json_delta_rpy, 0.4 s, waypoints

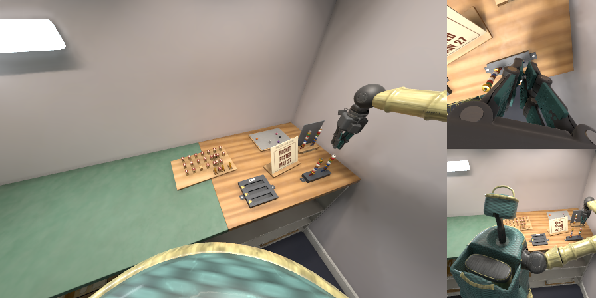R 748 -455 202, 0 0 -100, -12 -99 0, 8. Base. Camera 133 10 669, 73 10 -68, 14 -99 0

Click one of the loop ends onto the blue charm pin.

{"arm": {"position": {"x": -5.1, "y": -7.1, "z": -9.3}, "rotation": {"roll": -0.1, "pitch": 0.0, "yaw": 0.0}, "grip": 0.00}, "base": {"forward": -0.1, "left": 0.0, "turn_left": 0.0}}
